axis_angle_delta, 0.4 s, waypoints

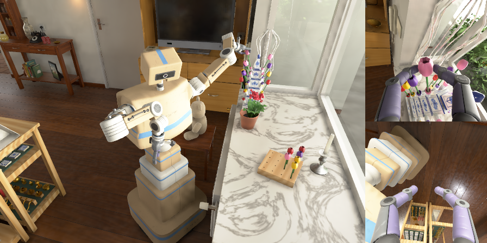R 245 -207 236, -15 -5 -99, 62 -78 -5, 36, tips 0 -27 146, 0 26 147. L -58 936 451, 5 88 -47, 88 18 43, 25, tips 0 21 145, 0 -21 146. Base. Camera 1055 -715 1110, -63 54 -56, 66 75 -2

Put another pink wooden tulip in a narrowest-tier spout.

right position: 0.0 0.0 0.0; rotation: 0.97 0.24 -0.04 0.1; gripper: 3.6; thumb: 0.0 -0.1 0.0; index: 0.0 0.0 0.0
left position: 1.2 -0.3 -2.1; rotation: -0.63 -0.51 -0.58 0.1; gripper: 1.0; thumb: 0.0 -1.0 -0.3; index: 0.0 1.7 -0.6
base: 0.0 0.0 0.0
